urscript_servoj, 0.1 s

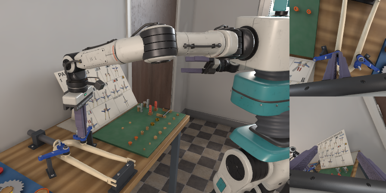R joints 58 31 -85 107 124 7 -24, 463 145 237, 35 94 0, 73 -27 -63, 128. L joints 75 113 -94 77 100 -73 -157, 170 727 95, 0 1 -100, -86 50 0, 8. Torso joints 385. Base. Camera -550 754 513, 87 -32 -37, -34 -94 1
servoj([1.0043, 0.5392, -1.4823, 1.8746, 2.1555, 0.1270, -0.4219]) # right
rq_move(0) # right
servoj([1.3131, 1.9729, -1.6456, 1.3514, 1.7403, -1.2824, -2.7479]) # left
rq_move(240) # left
set_torso([0.385])
set_base([0.000, 0.000, 0.0000])

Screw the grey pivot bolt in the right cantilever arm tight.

servoj([0.8999, 0.5884, -1.4305, 1.9218, 2.2776, 0.0061, -0.2717]) # right
servoj([1.3129, 1.9730, -1.6462, 1.3510, 1.7427, -1.2855, -2.7461]) # left
rq_move(255) # left
